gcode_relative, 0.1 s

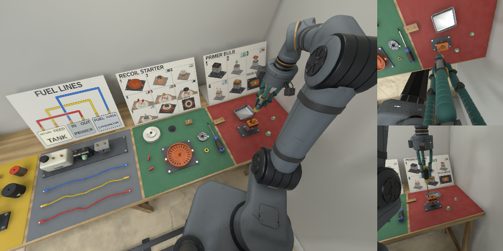R 543 36 241, 0 0 -100, 94 -33 0, 31. Camera 5 191 772, 51 18 -84, 33 -94 0

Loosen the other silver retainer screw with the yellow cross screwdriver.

G91 G1 X-0.5 Y-0.5 Z0.0 A0.0 B0.0 C12.7 S15.3
